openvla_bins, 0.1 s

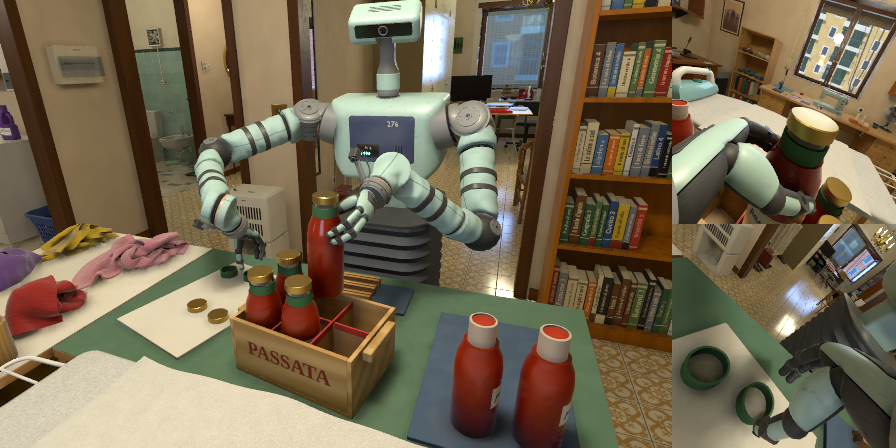R -227 97 1087, 3 93 36, 48 -32 81, 54, tips 12 6 104, 18 73 106, 4 73 106. L -16 7 746, -86 51 -7, -27 -34 90, 58, tips 12 -5 105, 17 -74 105, 2 -77 105. Base. Camera 534, -3 -93 -36

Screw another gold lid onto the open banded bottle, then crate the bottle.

128 128 128 128 128 128 170 128 128 128 128 128 128 128 128 128 127 129 125 128 128 128 137 128 129 129 128 128 128 128 128 128 128 128 128
